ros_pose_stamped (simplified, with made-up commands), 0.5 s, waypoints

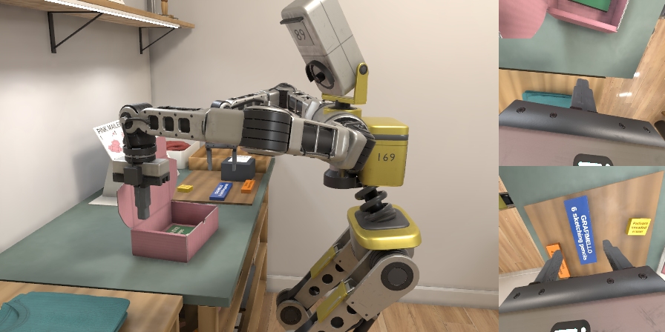R 410 -302 107, 0 0 -100, 100 -5 0, 76. L 505 324 162, 0 0 -100, -98 20 0, 0. Base. Camera 220 1199 499, 6 -97 -25, -100 -6 1
right_pose: {position: {x: 0.4104, y: -0.3019, z: 0.1072}, orientation: {x: -0.724, y: -0.690, z: 0.001, w: 0.002}}
right_gripper: {position: 0.0759}
left_pose: {position: {x: 0.5046, y: 0.3237, z: 0.1623}, orientation: {x: 0.632, y: -0.775, z: 0.000, w: 0.001}}
left_gripper: {position: 0.0000}
base: {forward: 0.0000, left: 0.0000, turn_left: 0.000}

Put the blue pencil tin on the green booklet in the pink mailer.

right_pose: {position: {x: 0.4137, y: -0.3059, z: 0.0226}, orientation: {x: -0.729, y: -0.685, z: -0.001, w: 0.000}}
left_pose: {position: {x: 0.5045, y: 0.3234, z: 0.1624}, orientation: {x: 0.632, y: -0.775, z: 0.000, w: 0.001}}
base: {forward: -0.0001, left: 0.0000, turn_left: 0.000}
